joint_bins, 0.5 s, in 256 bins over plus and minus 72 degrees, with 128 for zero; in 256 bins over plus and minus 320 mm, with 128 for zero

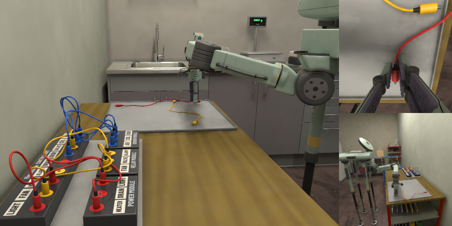R joints 20 104 92 79 74 90 -100, 510 -516 36, -3 0 -100, 0 -100 0, 12. Torso joints 610. Base. Camera 768 894 357, -9 -96 -27, -100 9 0

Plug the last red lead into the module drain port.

132 148 123 117 132 140 148 24 128 128 128 128
